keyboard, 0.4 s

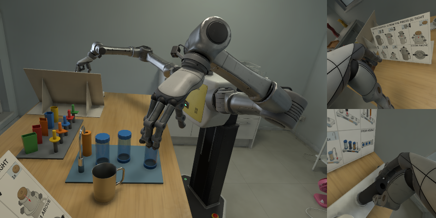R -535 444 1526, 0 100 -1, -90 0 -43, 31, tips 15 26 134, 26 73 135, 7 73 135, -11 47 60. L 27 235 438, 0 100 0, 63 0 78, 104, tips 9 10 133, 25 -112 135, 6 -113 135, -11 -113 131. Base. Camera 601, 4 39 92, 99 -10 0

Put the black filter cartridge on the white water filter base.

R> f9 x15 thumb 0 -1 0
